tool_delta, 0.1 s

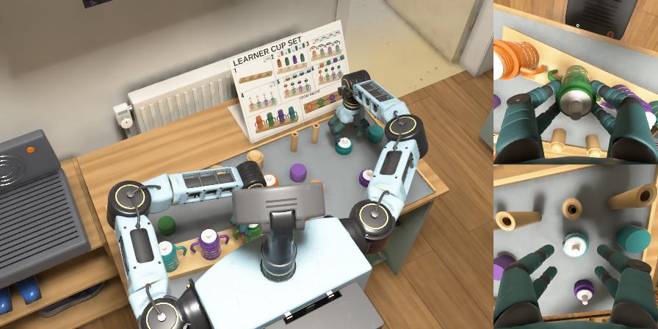R 289 1307 1081, 0 100 0, 96 0 29, 60, tips 19 -38 131, 19 38 131, -19 38 131, -19 -38 131. L -20 1271 726, 0 100 1, -77 0 -64, 39, tips 19 27 130, 19 -28 131, -19 -28 131, -19 28 131. Base. Camera 1403, -2 81 59, 100 3 0

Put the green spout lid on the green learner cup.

R500500500500500500501i500501500r500500500 L500500503500501500504t500503500i500497500m500497500r500503500 B500500500
